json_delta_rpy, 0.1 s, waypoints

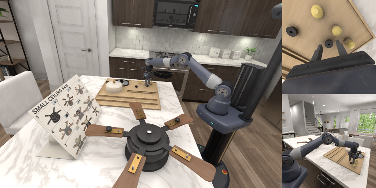R 390 -564 38, 0 1 -100, -83 -56 -1, 46. Base. Camera 992 588 614, -37 -80 -47, -92 39 7

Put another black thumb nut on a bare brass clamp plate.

{"arm": {"position": {"x": -0.2, "y": 0.1, "z": -2.8}, "rotation": {"roll": -0.2, "pitch": 0.0, "yaw": -2.5}}, "base": {"forward": 0.1, "left": 0.2, "turn_left": 0.0}}
